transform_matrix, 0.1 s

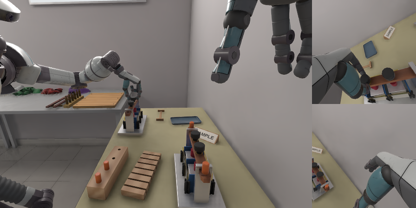R 679 -611 431, 0 0 -100, 100 0 0, 119, tips 21 -14 152, 30 130 154, 6 130 155. L 675 176 174, 0 2 -100, -99 16 1, 14, tips 22 -33 153, 24 -82 154, 9 -54 83. Base. Camera 446 -784 461, 35 88 -32, 93 -37 -2
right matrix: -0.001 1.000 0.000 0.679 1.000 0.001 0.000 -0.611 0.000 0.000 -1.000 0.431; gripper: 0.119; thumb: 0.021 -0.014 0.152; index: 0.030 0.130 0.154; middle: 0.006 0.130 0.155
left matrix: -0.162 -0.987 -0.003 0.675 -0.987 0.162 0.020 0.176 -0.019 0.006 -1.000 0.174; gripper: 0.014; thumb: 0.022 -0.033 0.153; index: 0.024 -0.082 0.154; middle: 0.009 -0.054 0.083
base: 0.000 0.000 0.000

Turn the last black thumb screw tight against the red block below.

right matrix: 0.000 1.000 -0.001 0.679 1.000 0.000 -0.001 -0.612 -0.001 -0.001 -1.000 0.430
left matrix: -0.581 -0.814 0.004 0.676 -0.814 0.581 0.002 0.177 -0.004 -0.002 -1.000 0.174; gripper: 0.001; thumb: 0.023 -0.046 0.150; index: 0.025 -0.070 0.151; middle: 0.009 -0.054 0.080
